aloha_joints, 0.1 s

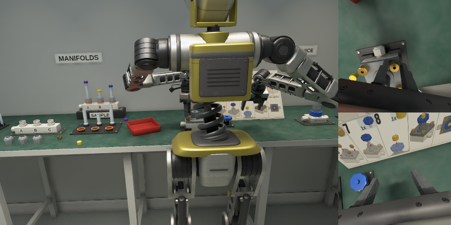R joints 0 56 -18 133 -149 79 45, 392 -279 105, 52 -1 -85, -2 -100 0, 76. L joints 61 23 -78 95 -116 92 135, 417 56 75, 0 -1 -100, 91 -41 0, 28. Torso joints 480. Base. Camera -751 155 451, 95 0 -30, -1 -100 -3
[1.064, 0.397, -1.358, 1.665, -2.027, 1.610, 2.361, 0.26, -0.007, 0.969, -0.311, 2.313, -2.608, 1.376, 0.793, 0.70, 0.480, 0.000, 0.000, 0.000]

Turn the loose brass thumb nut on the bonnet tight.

[1.011, 0.384, -1.293, 1.664, -2.078, 1.656, 2.760, 0.26, -0.008, 0.968, -0.312, 2.312, -2.611, 1.374, 0.793, 0.70, 0.481, 0.000, 0.000, 0.000]
